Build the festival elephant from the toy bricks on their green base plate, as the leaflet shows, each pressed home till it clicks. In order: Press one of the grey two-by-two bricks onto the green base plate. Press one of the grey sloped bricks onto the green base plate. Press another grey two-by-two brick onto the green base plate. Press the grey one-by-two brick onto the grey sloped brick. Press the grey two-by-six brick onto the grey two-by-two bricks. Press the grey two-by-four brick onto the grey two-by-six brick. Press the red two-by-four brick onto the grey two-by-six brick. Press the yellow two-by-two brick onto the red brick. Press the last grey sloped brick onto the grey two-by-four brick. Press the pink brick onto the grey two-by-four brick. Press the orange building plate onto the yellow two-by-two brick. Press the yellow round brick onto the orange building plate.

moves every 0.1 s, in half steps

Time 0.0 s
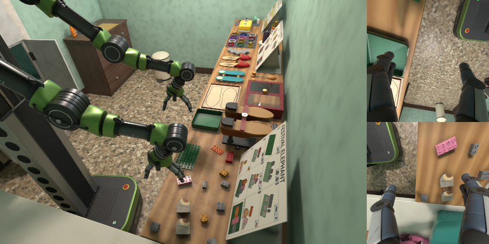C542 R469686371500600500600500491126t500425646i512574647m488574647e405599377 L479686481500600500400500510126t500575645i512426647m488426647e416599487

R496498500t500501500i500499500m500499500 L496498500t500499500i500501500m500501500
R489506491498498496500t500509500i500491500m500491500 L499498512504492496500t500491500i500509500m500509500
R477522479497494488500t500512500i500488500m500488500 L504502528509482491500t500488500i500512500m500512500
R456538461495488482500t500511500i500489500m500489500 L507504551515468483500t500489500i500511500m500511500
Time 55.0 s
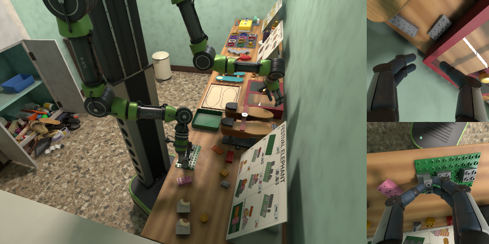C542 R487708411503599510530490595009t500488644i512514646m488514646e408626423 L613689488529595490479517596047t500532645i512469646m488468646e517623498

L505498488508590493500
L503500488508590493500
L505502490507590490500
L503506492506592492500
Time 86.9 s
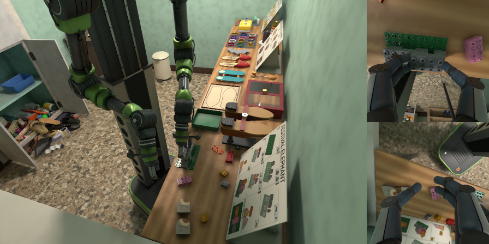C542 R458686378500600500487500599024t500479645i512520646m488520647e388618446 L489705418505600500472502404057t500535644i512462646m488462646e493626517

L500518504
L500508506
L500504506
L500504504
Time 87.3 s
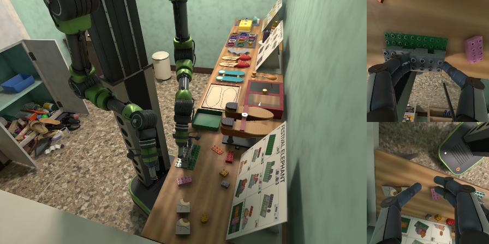C542 R459686377500600500487500599024t500479645i512520646m488520647e388619446 L488705417505600501472502404057t500535644i512461646m488461646e493626517

hold
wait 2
L500498502
L500494502
hold
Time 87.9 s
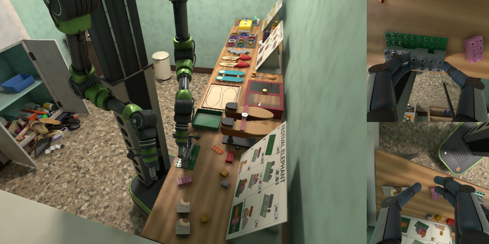C542 R459686377500600500487500599024t500479645i512520646m488520647e388619446 L488705418505600501472502404057t500535644i512461646m488461646e493626517

L498494500498500498500
L498498500
L498502500
L498506502
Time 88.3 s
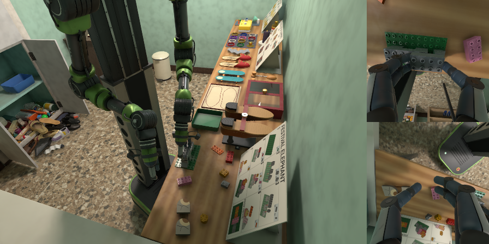C542 R459686377500600500487500599024t500479645i512520646m488520647e388618446 L488704418506600500472502404057t500535644i512461646m488461646e493626517

L498506502
L500506502
L500504500
hold
hold
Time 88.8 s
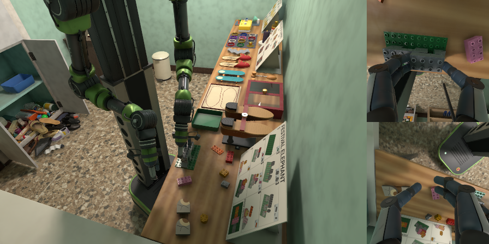C542 R459686377500600500487500599024t500479645i512520646m488520647e388618446 L488705417506600500472502404059t500536644i512460647m488460647e493626517

L500502500t500476494i500522496m500522496
L500500500t500492499i500507500m500508500
Lt500501500i500499500m500499500
L500496502t500502500i500498500m500498500
L500486502t500503500i500497500m500497500
L500474504t500504500i500496500m500496500
L503462512t500508501i500495500m500495500
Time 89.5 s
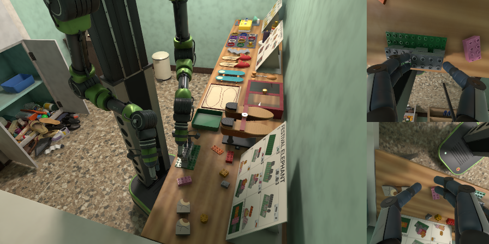C542 R459686377500600500487500599024t500479645i512520646m488520647e388619446 L488703418506600500472502404065t500539644i512457647m488457647e493626518

L508462527t500506501i500498500m500498500
L513470543
L517484553i500501500m500501500
L517498553
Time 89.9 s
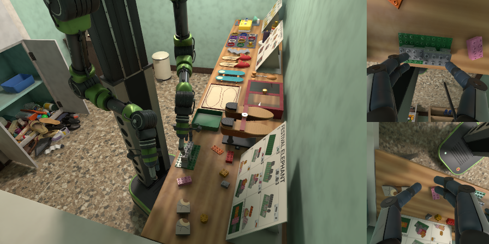C542 R459686377500600500487500599024t500479645i512520646m488520647e388618446 L490698424506600500472502404073t500545645i512455647m488455647e493624524

L513508545
L508512529
L503516514
L502520504
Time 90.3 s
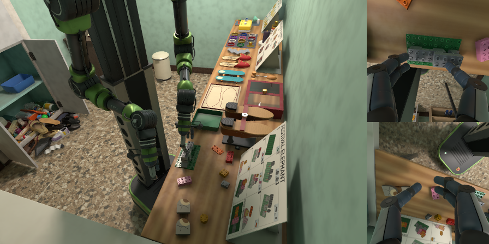C542 R459686377500600500487500599024t500479645i512520646m488520647e388618446 L492700429506600500472502404072t500545645i512455647m488455647e493623529

L500524500
L500524500t500501501
L500526502
hold
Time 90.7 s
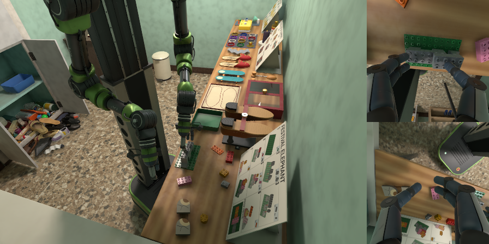C542 R458686377500600500487500599024t500479645i512520646m488520647e388618446 L492702428505600498472500404070t500542645i512455647m488455647e493623529

Lt500504501
L502508504t500505501
L502498504t500506501
L500494504
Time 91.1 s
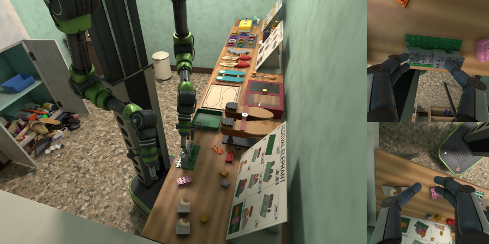C542 R459686377500600500487500599024t500479645i512520646m488520647e388619446 L492702429505600498472500404072t500545645i512455647m488455647e492623530

L500492500t500505501
hold
hold
hold
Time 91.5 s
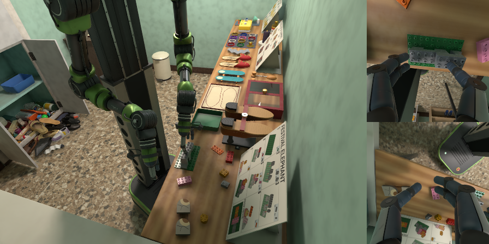C542 R459686377500600500487500599024t500479645i512520646m488520647e388619446 L492701429506600500472502404076t500548646i512455647m488455647e493623529

Lt500499500
Lt500498499
Lt500497499
L504492500t500494499i500508500m500508500
L512480497500504500500t500488500i500512500m500512500
L528474494502516500500t500488500i500512500m500512500
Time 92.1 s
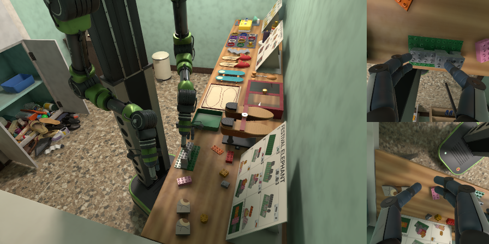C542 R459686377500600500487500599024t500479645i512520646m488520647e388618446 L493699428506600500471502404059t500540645i512463647m488463647e492623529

L545478491502532500500t500492500i500501500m500501500
L557488490504548500500t500492499i500507499m500507499
L565496488504562502500t500497500i500504500m500504500
L569504486504574502500t500492499i500507499m500507499
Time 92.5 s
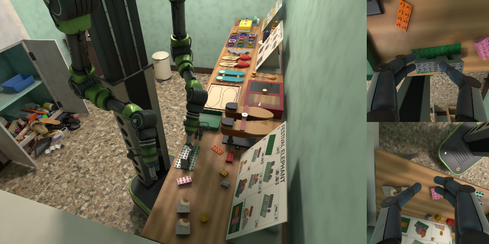C542 R459686377500600500487500599024t500479645i512520646m488520647e388618446 L502698427505600501447504416045t500531645i512469646m488469646e489624524

L573508485502580500500t500481495i500514497m500514497
L577512483502584500500t500496500i500503500m500503500
L581514483502586500500t500505501i500497501m500497501
L587516481502586500500t500511503
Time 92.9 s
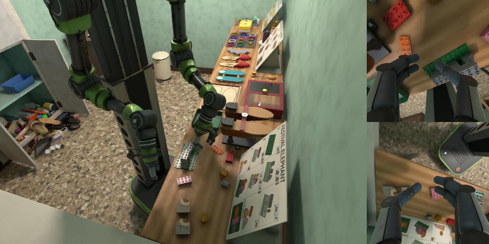C542 R459686377500600500487500599024t500479645i512520646m488520647e388618446 L515700424505600500414504449036t500526645i512473646m488473646e490626511

L597518484504586498500
L601520484504584496500
L603520486504582496500
L593522488504576496500
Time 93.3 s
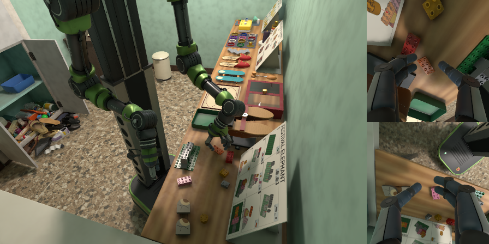C542 R459686377500600500487500599024t500479645i512520646m488520647e388618446 L532703421506600499400506495043t500530646i512470647m488470647e499626495

L577520489504568496500
L559522490502556496500
L545526491502542496500
L530526494500528496500
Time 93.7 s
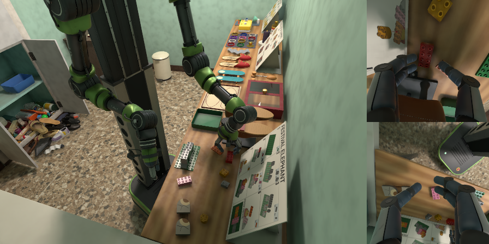C542 R459686377500600500487500599024t500479645i512520646m488520647e388618446 L541707420507600498403508523043t500530646i512470647m488470647e507623484

L516522497500516498500
L506516498
L500510500
L500506502
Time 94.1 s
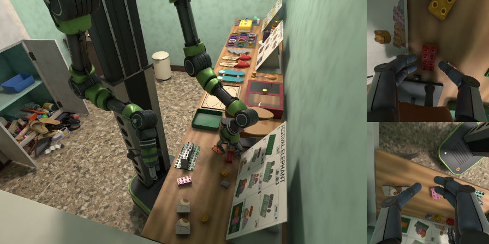C542 R459686377500600500487500599024t500479645i512520646m488520647e388618446 L543710419508600497405508530043t500530646i512470647m488470647e509622481

hold
hold
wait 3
L498514502
L500528504
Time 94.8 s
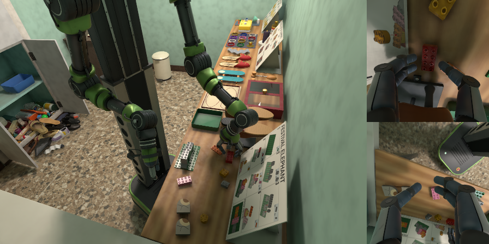C542 R459686377500600500487500599024t500479645i512520646m488520647e388618446 L543711419508600497405508530043t500530646i512470647m488470647e509622481

L500536504
L500532504
L500522504
hold
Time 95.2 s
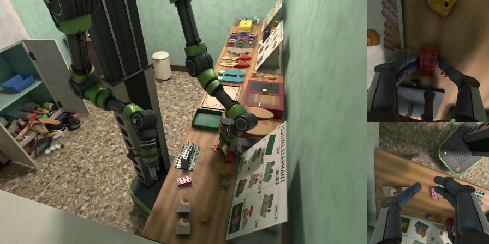C542 R459686377500600500487500599024t500479645i512520646m488520647e388618446 L543717419508600497405508530043t500530646i512470647m488470647e511621479

hold
hold
hold
Lt500495500i500505500m500505500
hold
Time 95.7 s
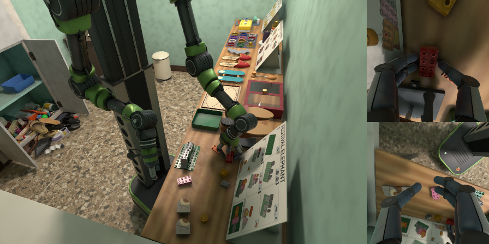C542 R459686377500600500487500599024t500479645i512520646m488520647e388618446 L543717420508600497405508530039t500528646i512472647m488472647e511621479

Lt500495500i500505500m500505500
Lt500495500i500505500m500505500
Lt500495500i500505500m500505500
Lt500495500i500505500m500505500
Lt500499500i500501500m500501500
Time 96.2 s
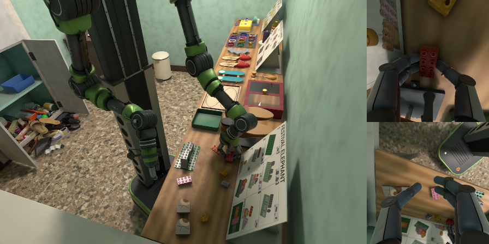C542 R459686377500600500487500599024t500479645i512520646m488520647e388618446 L543717420508600497405508530029t500523646i512477647m488477647e511621479

Lt500488495i500509497m500509497
Lt500476489i500518493m500518493
Lt500469484i500524490m500524490
L496490502m500524490
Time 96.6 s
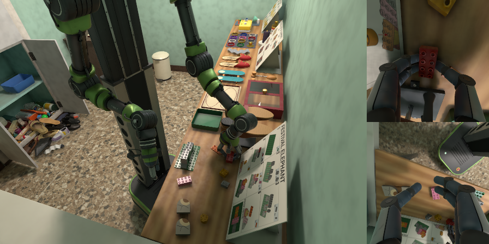C542 R459686377500600500487500599024t500479645i512520646m488520647e388618446 L543717420508600497405508530025t500520644i512478646m488478646e511621479

L492476501t500472486i500525490m500525490
L476462506
L453454511
L425450519
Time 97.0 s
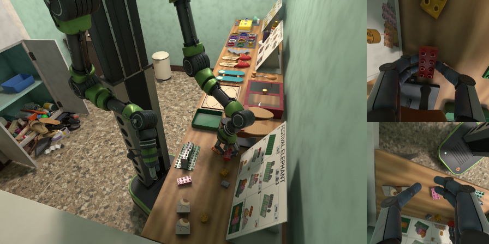C542 R459686377500600500487500599024t500479645i512520646m488520647e388618446 L539711420508600497405509530025t500520644i512478646m488478646e508623483

L400448526500500498500
L384448533
L373450538500500496500
L369452540500498496500
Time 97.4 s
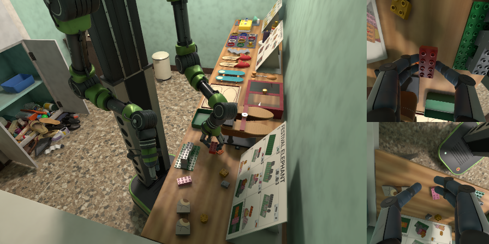C542 R459686377500600500487500599024t500479645i512520646m488520647e388618446 L520703425510599497405511530025t500520644i512478646m488478646e497626496

L367456542
L371464542498498498500
L379480538498498498500
L402500532
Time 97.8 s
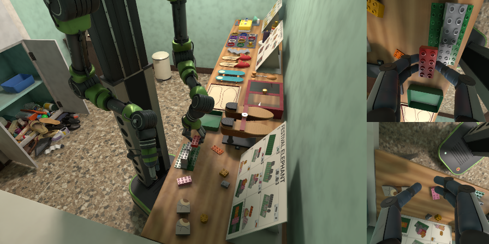C542 R459686377500600500487500599024t500479645i512520646m488520647e388618446 L500698431513599497405513529025t500520644i512478646m488478646e492626510

L430522522498500500500
L459532511
L480530505
L492520501
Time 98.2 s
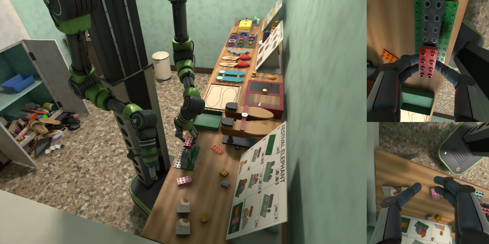C542 R459686377500600500487500599024t500479645i512520646m488520647e388618446 L493702434513599497405513529025t500520644i512478646m488478646e492626514

L498512500
hold
L500504502
hold
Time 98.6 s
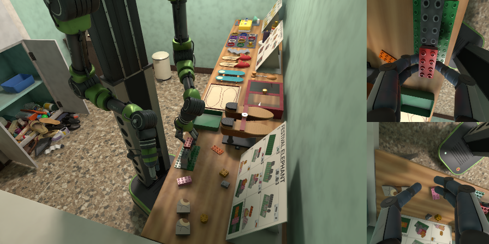C542 R459686377500600500487500599024t500479645i512520646m488520647e388618446 L493703433513599496405513529025t500520644i512478646m488478646e492626514

hold
Lt500473488
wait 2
L500504496500498502500
L500506494500496502500
L500508494
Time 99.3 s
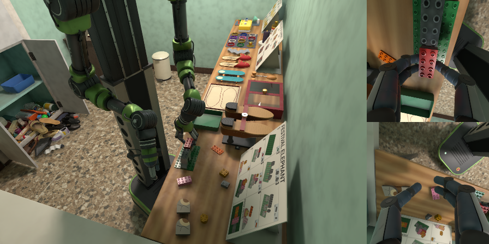C542 R459686377500600500487500599024t500479645i512520646m488520647e388618446 L493704433512599496405512528025t500520644i512478646m488478646e492626513

L500508496
L500508500
L500510500
L500514502
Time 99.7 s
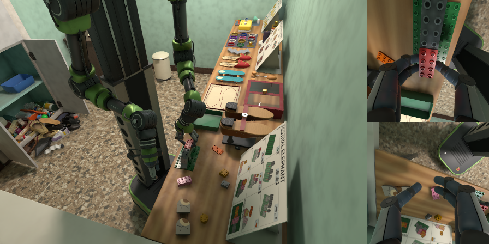C542 R459686377500600500487500599024t500479645i512520646m488520647e388618446 L493705432512599497405512527025t500520644i512478646m488478646e492626512

L500520500
L500526502
L500530502t500472486i500524491m500524491
L500528502
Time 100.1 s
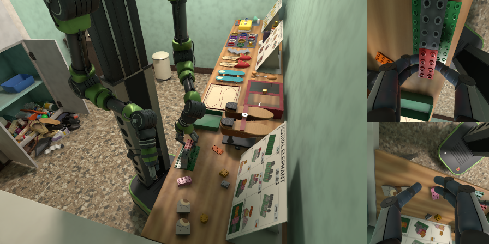C542 R458686378500600500487500599024t500479645i512520646m488520647e388618446 L493707432512599496405512527025t500520644i512478646m488478646e492626512

hold
L502512500
L502502500
L502498500
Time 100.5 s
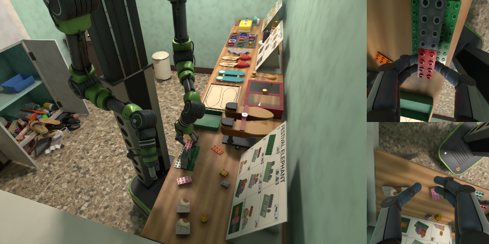C542 R458686377500600500487500599024t500479645i512520646m488520647e388619446 L492707432512599496405512527025t500519643i512477646m488477646e492626512

L502498500
hold
hold
hold
Rt500495500i500505500m500505500 L500498502t500480491i500520493m500520493
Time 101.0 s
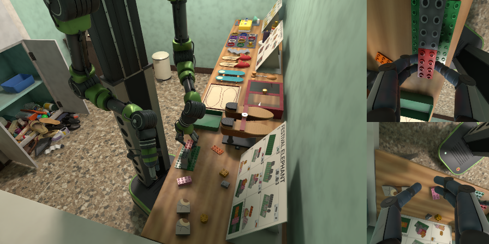C542 R459686377500600500487500599024t500479645i512520646m488520647e388619446 L493707432512599497405512527025t500519643i512477646m488477646e492626512

Rt500487500i500513500m500513500 Lt500493498i500507499m500507499
Rt500484500i500516500m500516500 L500496502t500501500i500499500m500499500
R502502502 L500494502t500502500i500498500m500498500
R516506503500494500500t500494500 L500480502t500503500i500497500m500497500
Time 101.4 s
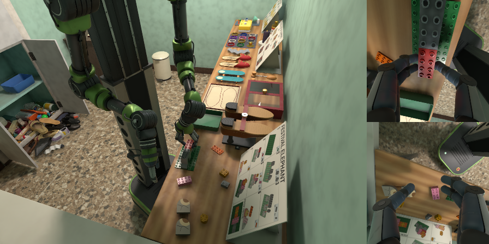C542 R459686377500600500487500599054t500463645i512535646m488535647e388618446 L493706432512599497405512527030t500522643i512474647m488474647e492626512

R536514504500488500500 L500466502t500503500i500496500m500496500
R560522506500480500500 L497450512500502502500t500507501i500496500m500496500
R578528509500476500500 L490444529500504502500
R597532514500472500500 L478454557500508504500t500506502
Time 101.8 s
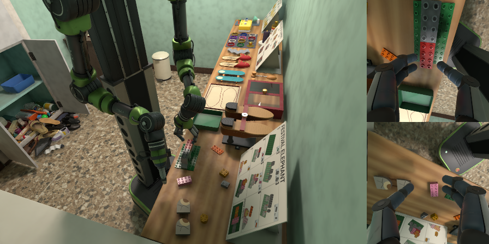C542 R468690378499600500476500597057t500463645i512536646m488537647e391621440 L492698435511599496405511528040t500528644i512471647m488471647e491626515

R611532523500468498500 L465468584500512504500
R620530532500468498500 L455484605502510506500
R624528540500468498500 L448494617502508506500
R624526542500470500500 L446502621501504508500
